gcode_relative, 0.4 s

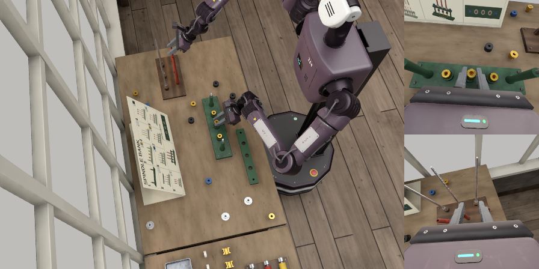R 638 -374 176, 68 -10 -73, -14 -99 0, 34. L 489 1 64, 70 0 -71, 0 -100 -1, 21. Base. Camera 684 774 1744, -6 -39 -92, -98 20 -2

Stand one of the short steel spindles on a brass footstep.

T1 G91 G1 X18.2 Y-17.0 Z3.8 A0.1 B-1.0 C0.7 S33.9
T2 G91 G1 X0.0 Y0.0 Z0.0 A0.0 B0.0 C0.0 S0.1
